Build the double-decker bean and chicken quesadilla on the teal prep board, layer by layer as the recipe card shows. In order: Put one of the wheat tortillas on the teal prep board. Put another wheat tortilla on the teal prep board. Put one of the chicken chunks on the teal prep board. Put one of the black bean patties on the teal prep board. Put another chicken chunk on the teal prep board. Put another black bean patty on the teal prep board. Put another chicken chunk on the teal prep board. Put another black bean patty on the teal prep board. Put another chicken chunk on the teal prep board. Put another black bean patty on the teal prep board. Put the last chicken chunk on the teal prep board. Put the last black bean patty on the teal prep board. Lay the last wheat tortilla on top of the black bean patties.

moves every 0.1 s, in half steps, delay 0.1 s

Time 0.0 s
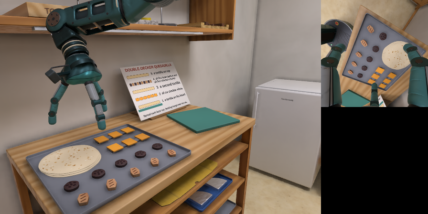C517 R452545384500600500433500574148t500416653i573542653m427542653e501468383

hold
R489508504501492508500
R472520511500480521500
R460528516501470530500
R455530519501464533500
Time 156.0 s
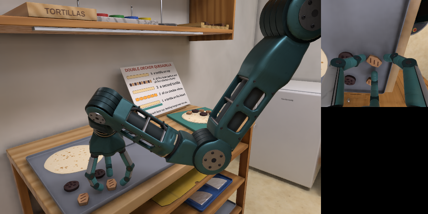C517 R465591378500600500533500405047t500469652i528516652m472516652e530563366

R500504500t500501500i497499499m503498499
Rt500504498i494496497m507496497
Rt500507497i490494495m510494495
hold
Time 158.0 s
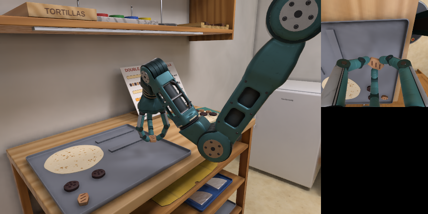C517 R495577424499600499517500401028t500478651i519511651m481511651e539567384

R557500591502526499500
R558500592502524499500
R557500591502524499500
R557500591502522499500
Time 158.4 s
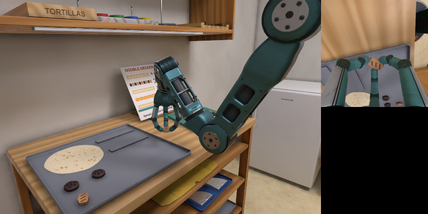C517 R508578444500600499498499400028t500478651i519511651m481511651e543566393

R557500591502518499500
R557500591502514499500
R557498591501510502500
R557498591501510502500
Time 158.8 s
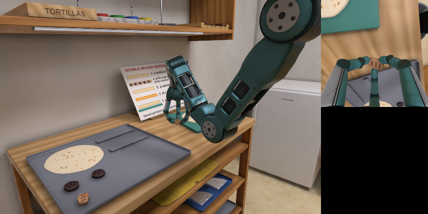C517 R521578464500600499485499401028t500478651i519511651m481511651e546563404

R558500589502510499500
R557500591502508499500
R557500591
R557500591503502500500
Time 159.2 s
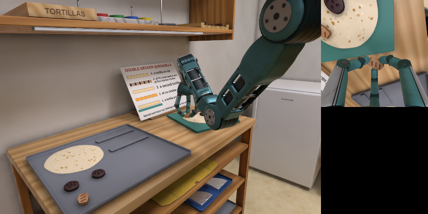C517 R533578484500600499478499402028t500478651i519511651m481511651e551558415

R555500589503502500500
R554502585503504500500
R541518565
R523534541
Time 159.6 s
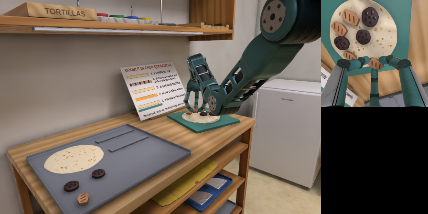C517 R546578503500600499476499403028t500478651i519511651m481511651e556550427

R511540520
R502538506
R500524500
hold
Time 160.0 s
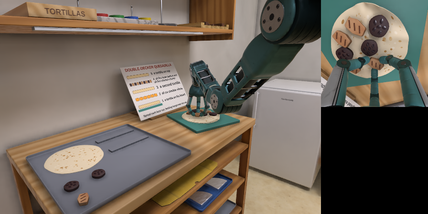C517 R548587506500600500476500403028t500478651i519511651m481511651e558549428

hold
Rt500504498i493497497m507497497
Rt500501499i498499499m502499499
Rt500499500i501500500m499500500
Rt500499500i501501500m499501500
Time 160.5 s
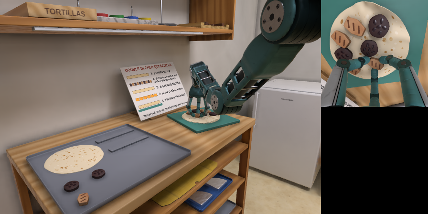C517 R548587507500600500476500403028t500477651i519511651m481511651e558549428

Rt500498500i501501500m499501500
Rt500498500i502501500m498501500
Rt500494500i505503500m495503500
Rt500488501i510506501m490506501
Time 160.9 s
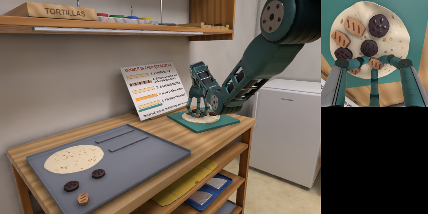C517 R548587507500600500476500403034t500475651i522513651m478513652e558550428

Rt500488501i510506501m490506501
hold
Ri504502500m496502500
hold
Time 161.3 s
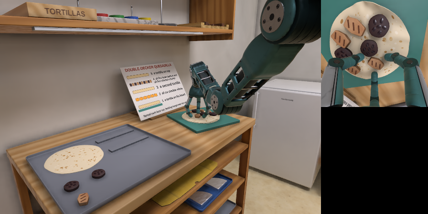C517 R548587506500600500476500403058t500462652i532518652m468518653e558550428

R500496500
R497478497
R492462491
R472460466500494500500
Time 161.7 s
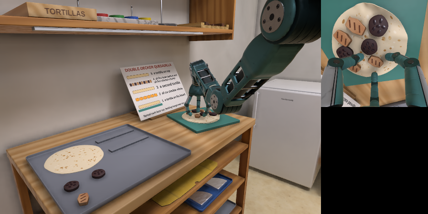C517 R548584506500600500476500403060t500462652i533519652m467519652e558549428

R450468440499488498500
R436482423499484498500
R433494418500484500500
R431500417498482501500
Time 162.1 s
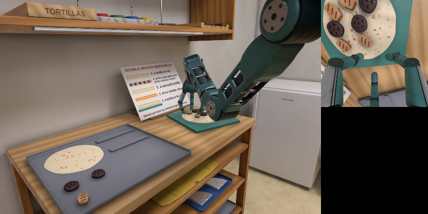C517 R537578493500600501485501401060t500462652i533519652m467519652e554553423

R431502417497482500500
R433502418497480500500
R434500417497478500500
R433500415498478501500
